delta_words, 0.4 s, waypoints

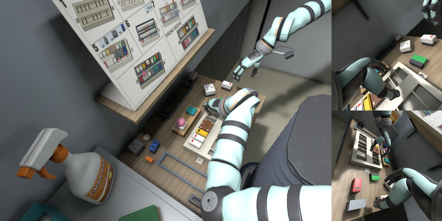R 259 551 565, -1 100 1, -97 -1 -23, 54, tips 13 6 105, 18 73 105, 3 73 105. L 123 597 426, 12 98 14, 74 0 -67, 54, tips 13 -6 104, 18 -73 105, 3 -73 105. Base. Camera 671, -11 79 61, 99 14 0

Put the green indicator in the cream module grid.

R left 15 down 1 near 7 tipaway 7 ccw 27 tipleft 4 open 1t500500500i500500500m500500500 L left 57 up 13 near 107 tipnear 3 cw 15 tipleft 3 open 1t500501500i500499500m500499500
